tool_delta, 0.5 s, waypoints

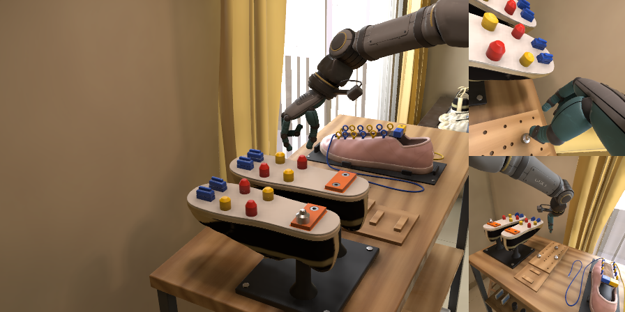R 107 456 1024, 1 100 0, -100 1 -7, 17, tips 12 19 104, 13 60 105, 6 37 62. Base. Camera 612, -2 42 91, 100 6 0

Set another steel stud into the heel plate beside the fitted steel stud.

R446523601499499495499t499499500i500501500m500500500 B499499500
